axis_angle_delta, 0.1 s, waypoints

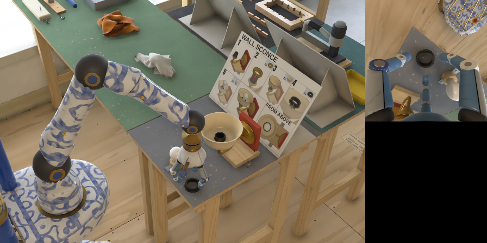R 442 -191 60, -1 0 -100, -12 99 0, 65, tips 0 -44 146, 34 19 146, -34 19 146. Base. Camera -164 -1002 1266, 42 60 -69, 82 -58 0

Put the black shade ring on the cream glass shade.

position: 1.0 0.3 -1.0; rotation: -0.17 -0.34 0.93 1.6; gripper: 7.2; thumb: 0.0 0.0 0.0; index: 0.4 0.3 0.1; middle: -0.4 0.3 0.1
base: 0.0 0.0 0.0
